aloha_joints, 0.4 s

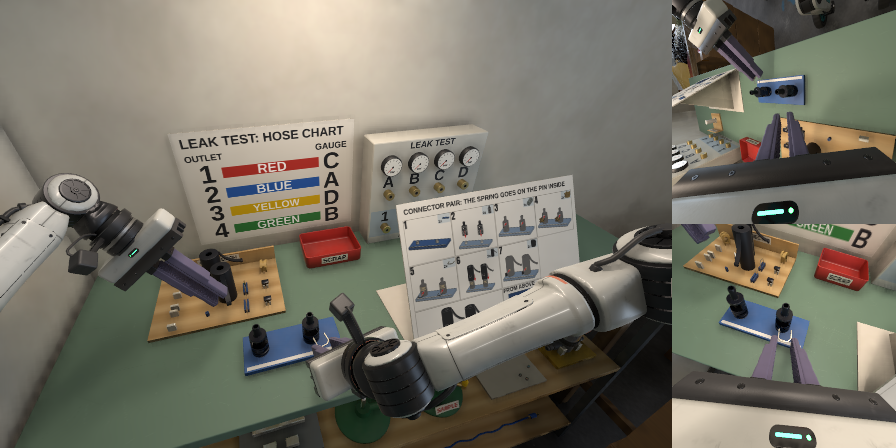R joints 79 36 -112 121 -160 67 -86, 495 -83 47, 68 17 -72, 25 -97 0, 24. L joints 66 20 -44 53 86 -93 -150, 590 99 135, -8 -61 -79, -14 79 -60, 12. Torso joints 390. Base. Camera 156 -20 557, 80 -19 -56, -23 -97 0
[1.150, 0.356, -0.766, 0.926, 1.504, -1.628, -2.614, 0.09, 1.382, 0.631, -1.954, 2.113, -2.801, 1.169, -1.501, 0.19, 0.390, 0.000, 0.000, 0.000]

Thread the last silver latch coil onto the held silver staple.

[1.197, 0.355, -0.880, 0.956, 1.317, -1.560, -2.699, 0.09, 1.383, 0.631, -1.954, 2.113, -2.801, 1.168, -1.502, 0.14, 0.390, 0.000, 0.000, 0.000]
